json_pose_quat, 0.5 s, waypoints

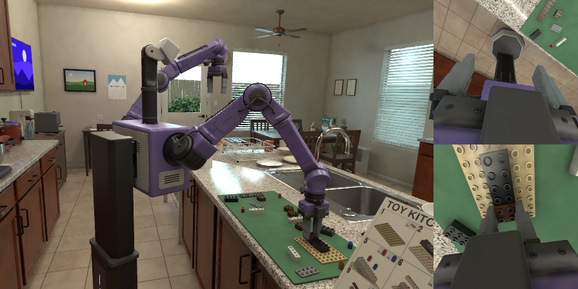R 373 -552 41, 0 0 -100, -92 39 0, 30. L 480 95 526, 0 0 -100, 0 -100 0, 94. Base. Camera -520 -1046 523, 65 74 -18, 75 -66 3
{"right": {"position": [0.373, -0.552, 0.041], "rotation": [0.001, -0.550, 0.835, -0.001], "gripper": 0.030}, "left": {"position": [0.480, 0.095, 0.526], "rotation": [0.000, 1.000, 0.000, 0.000], "gripper": 0.094}, "base": [0.000, 0.000, 0.000]}

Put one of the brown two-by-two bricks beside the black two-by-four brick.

{"right": {"position": [0.373, -0.552, 0.032], "gripper": 0.000}}
